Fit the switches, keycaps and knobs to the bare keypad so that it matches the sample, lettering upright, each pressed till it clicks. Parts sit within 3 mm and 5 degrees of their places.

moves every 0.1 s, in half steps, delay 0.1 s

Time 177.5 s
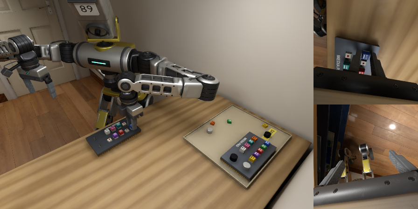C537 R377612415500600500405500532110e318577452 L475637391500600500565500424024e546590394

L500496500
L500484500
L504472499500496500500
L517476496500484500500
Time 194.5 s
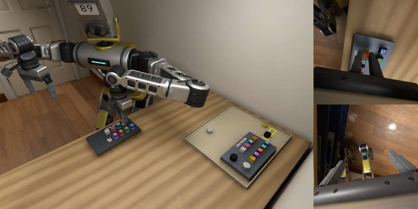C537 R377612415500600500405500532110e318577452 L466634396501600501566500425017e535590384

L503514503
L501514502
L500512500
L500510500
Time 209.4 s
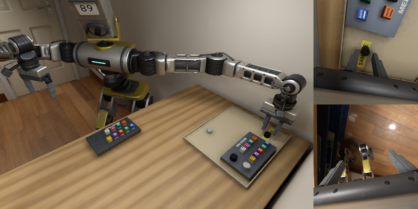C537 R377612415500600500405500532110e318577452 L616636382500600500435500576032e565585433

hold
hold
hold
L500504500
L500510500
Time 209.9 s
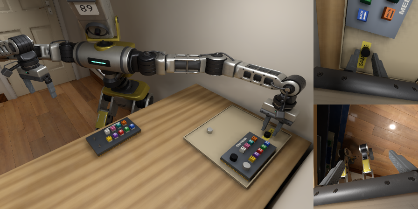C537 R377612415500600500405500532110e318577452 L616636382500600500435500576032e565585433

L500514500
L500516500500500500493
L500514500
L500510500
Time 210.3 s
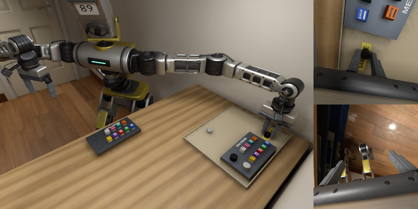C537 R377612415500600500405500532110e318577452 L616640382500600500435500576025e565585434

hold
L500500500500500500476
hold
hold
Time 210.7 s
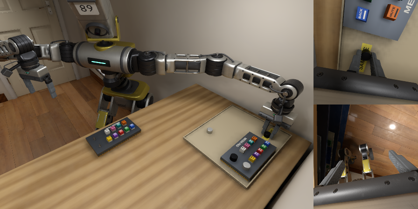C537 R377612415500600500405500532110e318577452 L616640382500600500435500576023e565585434

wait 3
L500496500
L497480500
L492462499
L466448499
L436446498e504492546
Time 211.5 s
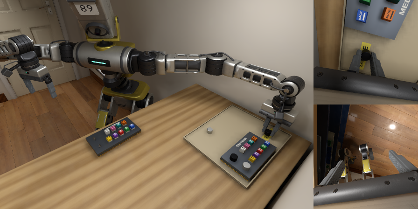C537 R377612415500600500405500532110e318577452 L612633381500600500435500576023e566584437

L405464498e504500556
L381488494
L370500496
L367502495
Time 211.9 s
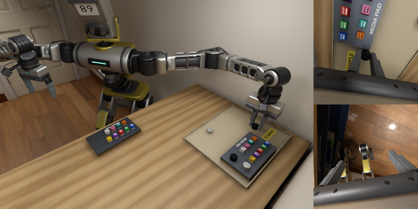C537 R377612415500600500405500532110e318577452 L588628380501600500435501576023e566583449

L367502495e500506518
L367502495
L368502494
L368502494
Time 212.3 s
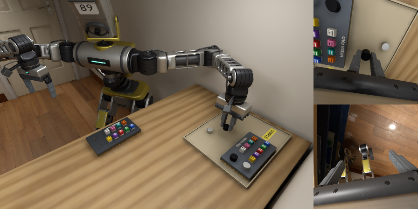C537 R377612415500600500405500532110e318577452 L559628379501600500435501576023e566583451

L366500494e501506460
L366500494e501508448
L368502494e498510432
L367502495
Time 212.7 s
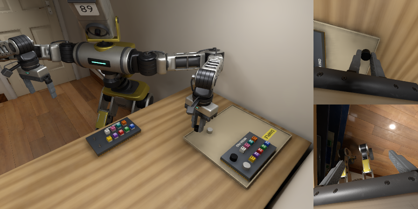C537 R377612415500600500405500532110e318577452 L530628378501600500435501576023e566585440

L367500495
L368500494
L368500494
L368500494
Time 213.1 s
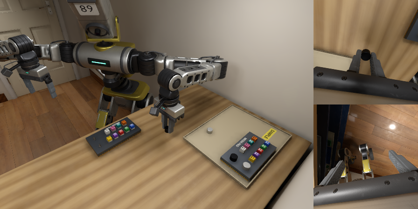C537 R377612415500600500405500532110e318577452 L501628377501600500435501576023e560587415

L370500496
L370502496e412510380
L371500494
L370498493
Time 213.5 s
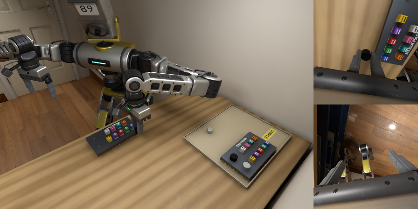C537 R377612415500600500405500532110e318578452 L476628376501600500435500576023e541590388

L370500496e382494419
L373502496e385480439
L394502497e403484458
L422504497e427494474
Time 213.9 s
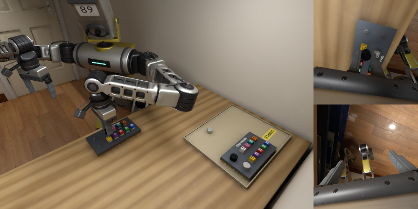C537 R377612415500600500405500532110e318577452 L448628375501600500435501576023e516588374

L456514497
L483520498
L497514500
L499506498
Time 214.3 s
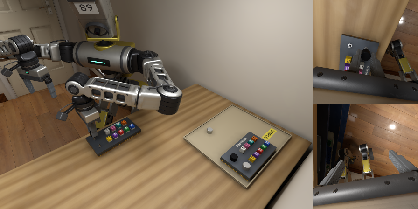C537 R377612415500600500405500532110e318577452 L439631374500600500435500576023e510589372

hold
hold
hold
L500506500
L500514500
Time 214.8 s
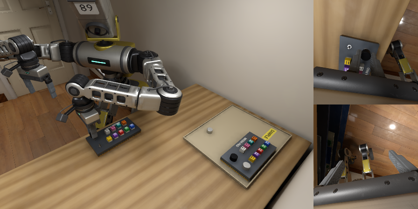C537 R377612415500600500405500532110e318577452 L439632374500600500435500576023e510589372

L500516500
L500512500
L502512499
L500514500
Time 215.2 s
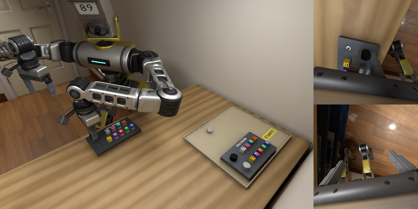C537 R377612415500600500405500532110e318577452 L439635374500600500435500576023e510591372

L500510500
L500506500
hold
hold
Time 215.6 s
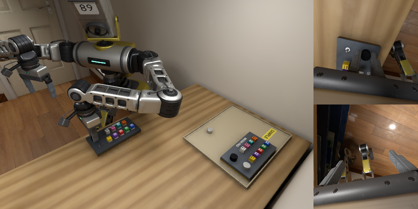C537 R377612415500600500405500532110e318577452 L439636374500600500435500576023e511591372

hold
L500500500502500499510
L500500500502500499507
hold
hold
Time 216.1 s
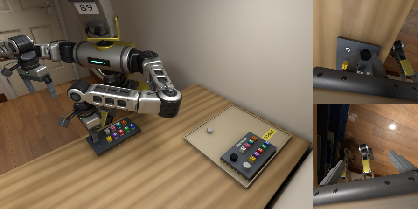C537 R377612415500600500405500532110e318577452 L439637374500600500435500576030e510592372

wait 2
L500496500
L500484500
L500474500
L500480500
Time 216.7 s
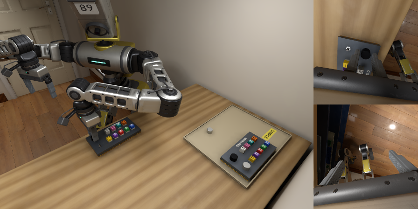C537 R377612415500600500405500532110e318577452 L439633374500600500435500576030e510590372

L501492502500500500470
L500500500
L500504500
L500506500
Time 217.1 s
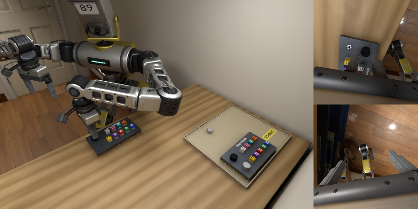C537 R377612415500600500405500532110e318577452 L439633374500600500435500576030e510590372

L500506500
L500508500
L500512500
L500514500
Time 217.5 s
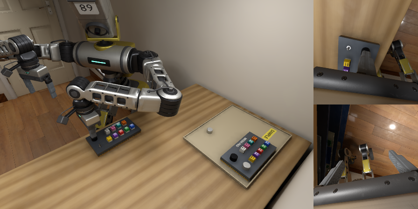C537 R377612415500600500405500532110e318577452 L439634374500600500435500576000e510590372

L500518500
L500522500
L502522499
hold
hold
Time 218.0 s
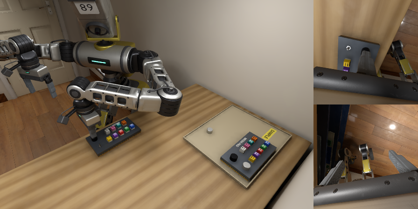C537 R377612416500600500405500532110e318577452 L439634374500600500435500576000e510591372

L500510500
L503498500
L511490501
L525484503500500500531
L556488506
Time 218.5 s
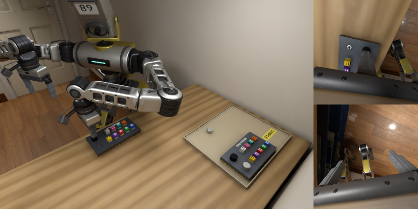C537 R377612415500600500405500532110e318577452 L442632375500600500435500576013e513590373

L590494509
L614500513
L625500514500500500500
L629500516
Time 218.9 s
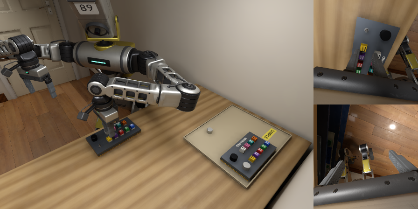C537 R377612415500600500405500532110e318577452 L465631377500600500435500576031e536590385

L629500516
L629500516
L629500513
L631500514e567488639
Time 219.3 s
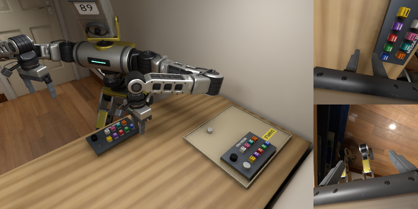C537 R377612415500600500405500532110e318577452 L491631380500600500435500576031e559587412

L629500516e549492638
L628500514e531498630
L629500513
L631500514
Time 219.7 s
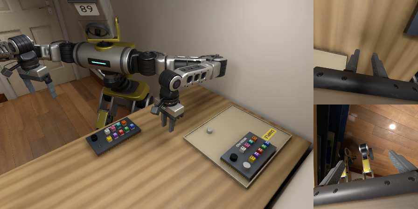C537 R377612415500600500405500532110e318577452 L523631384499600500435500576031e566586441

L631500514
L625500514e494500565
L614502513e494504549
L584510508
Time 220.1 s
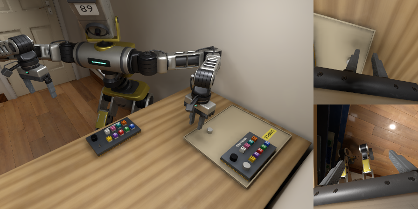C537 R377612415500600500405500532110e318577452 L547631387499600500435499576031e565586457

L552516504
L524520501
L507518499
L502512499
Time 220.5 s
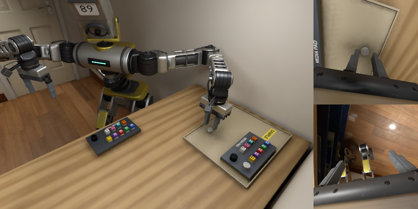C537 R377612415500600500405500532110e318577452 L557635388500600500435500576031e564586459

hold
hold
hold
L499504498
L499508498
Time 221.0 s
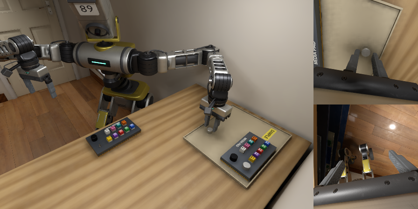C537 R377612415500600500405500532110e318577452 L557636388500600500435500576031e564585459

L500514500
L500518500500500500493
L500514500
L500508500
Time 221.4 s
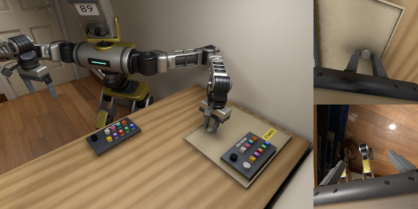C537 R377612415500600500405500532110e318577452 L557639388500600500435500576024e564585459

L500504500
L500502500500500500476
hold
hold
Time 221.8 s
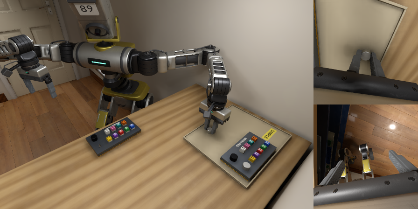C537 R377612415500600500405500532110e318577452 L557640388500600500435500576023e565585459

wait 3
L500496500
L497480500
L489462499e502506499
L464454494
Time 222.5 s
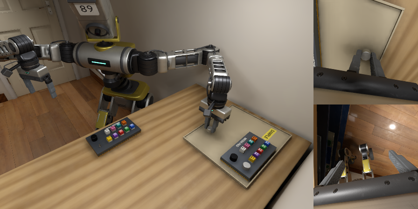C537 R377612415500600500405500532110e318577452 L556636388500600500435500576023e565586459

L433458485
L403476479
L381492478
L374500476e504504417
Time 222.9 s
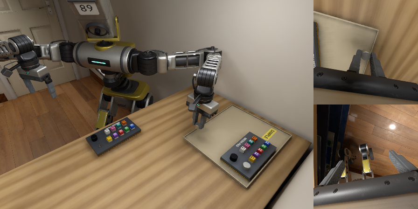C537 R377612415500600500405500532110e318577452 L533630383501600500435500576023e566585448

L373500475e497510399
L372500473e486510382
L372500473
L373500475
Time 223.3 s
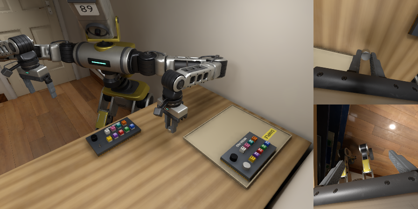C537 R377612415500600500405500532110e318577452 L508630378501600500435500576023e563587422

L373500475
L372500473
L372502473
L373500475e401500395
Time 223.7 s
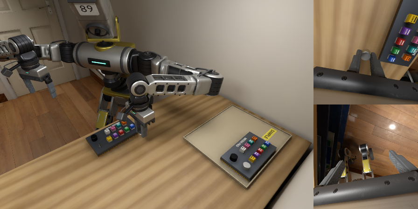C537 R377612415500600500405500532110e318577452 L479630372501600501435500576023e546590393

L373500475
L379500475
L391500478
L422502484
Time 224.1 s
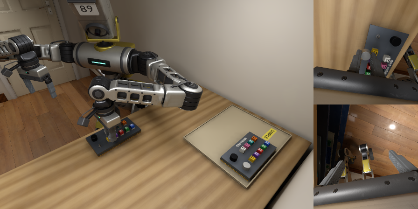C537 R377612415500600500405500532110e318577452 L453630367501600501435500576023e522590376

L453504490
L479508494
L495510497
L502506499
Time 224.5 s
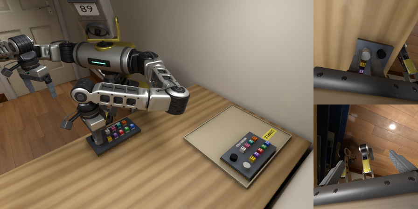C537 R377612415500600500405500532110e318577452 L446631365500600500435500576023e517590374

hold
hold
hold
L500508500
L501514502500498500500
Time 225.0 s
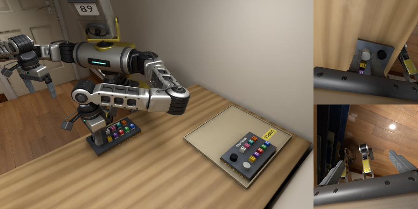C537 R377612415500600500405500532110e318577452 L447632365500600500435500576023e517591374

L501516502
L500512500
L500510500
L500510500
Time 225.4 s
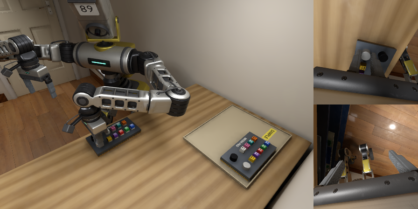C537 R377612415500600500405500532110e318577452 L447635365500600500434500575023e517592374

L500510500
L500508500
hold
hold
L500502500
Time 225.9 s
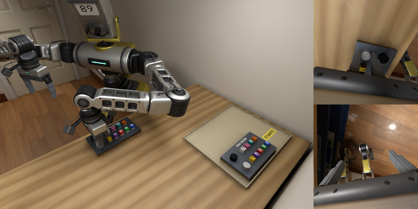C537 R377612415500600500405500532110e318577452 L447636365500600500434500575023e517593374

L500500500500500500510
L500500500500500500507
hold
hold
hold
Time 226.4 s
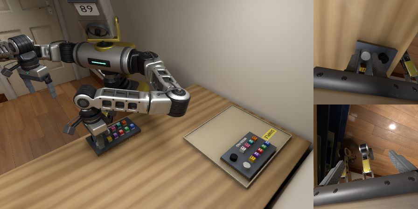C537 R377612415500600500405500532110e318577452 L447636365500600500434500575030e517593374

hold
L502496499
L500484500
L500474500
L499480498
L499492498500500500470
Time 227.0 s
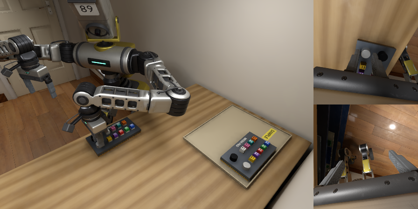C537 R377612415500600500405500532110e318577452 L447632365500600500434500575030e517591374

L500500500
L501504502
L501506502
L500506500
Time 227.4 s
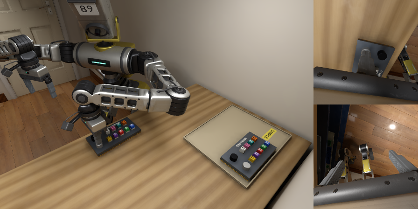C537 R377612415500600500405500532110e318577452 L447633365500600500434500575000e517591374

L500510500
L500512500
L500512500
L500516500
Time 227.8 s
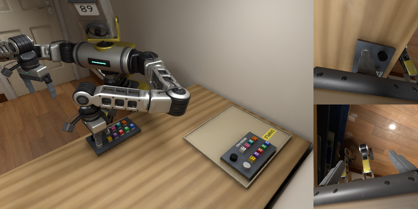C537 R377612415500600500405500532110e318577452 L447634365500600500434500575000e517592374

L500520500
L500522500
hold
hold
L500510500
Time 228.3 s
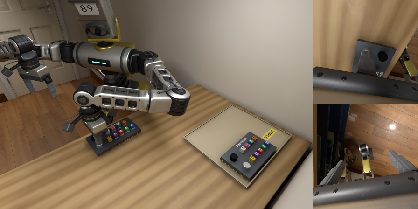C537 R377612416500600500405500532110e318577452 L447634365500600500434500575000e517592374

L500496500
L500480500
L500460500
L500434500e494452499
